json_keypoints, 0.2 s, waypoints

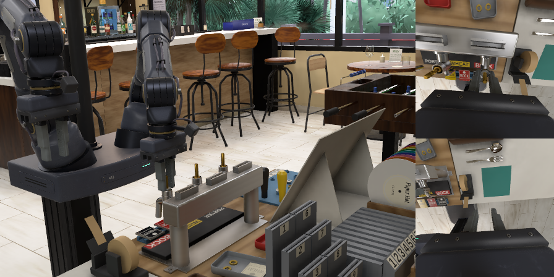R 430 -412 311, 0 0 -100, 0 -100 0, 30. L 476 -152 173, 0 0 -100, 0 -100 0, 18. Base. Camera 1292 -952 579, -63 74 -25, 77 64 -4
{"right": {"points": [430.7, -412.2, 431.3, 430.4, -387.7, 311.3, 430.5, -437.3, 311.4]}, "left": {"points": [475.6, -151.6, 292.7, 475.6, -170.8, 172.7, 475.6, -132.5, 172.7]}, "base": [0.0, 0.0, 0.000]}

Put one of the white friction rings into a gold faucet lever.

{"right": {"points": [430.8, -411.9, 431.4, 430.4, -387.6, 311.3, 430.5, -437.2, 311.5]}, "left": {"points": [475.8, -151.8, 292.9, 475.6, -176.9, 172.9, 475.6, -126.6, 172.9]}}
